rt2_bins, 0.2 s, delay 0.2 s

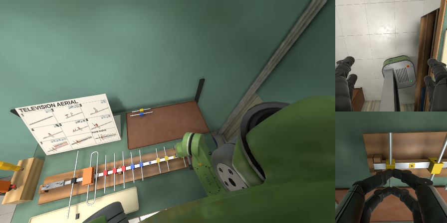R 269 -197 79, 24 -5 -97, 21 98 0, 0, tips 19 -2 146, 18 8 146, -18 5 145, -18 -5 145. L 18 541 134, 0 0 -100, 96 -28 0, 126, tips 18 74 147, 18 -74 147, -18 -74 147, -18 74 147. Base. Head -25 55. Camera 94 -29 770, 52 -24 -82, -42 -91 0

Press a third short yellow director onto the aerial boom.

0 127 128 124 128 128 128 255 128 128 128 128 128 128 128 128 128 128 128 128 128 128 128 128 128 128 0 128 128 128 128 128 128 128 128 128 128 128 128 128 128 128 128 128
